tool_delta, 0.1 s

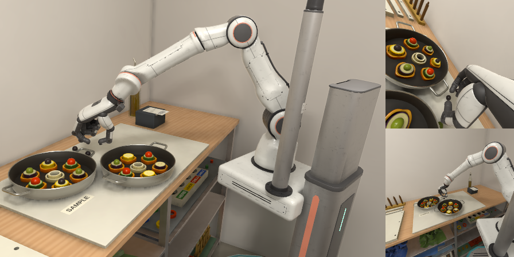R -331 524 1141, 0 99 13, -100 0 -3, 14, tips 24 42 155, 24 92 156, 9 62 105, -14 57 94, -30 55 85. Base. Camera 599, 3 35 93, 100 -8 0

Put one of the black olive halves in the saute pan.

R481521513498506494499t500501500i499500500m500500500r500499499l500500500 B500500500
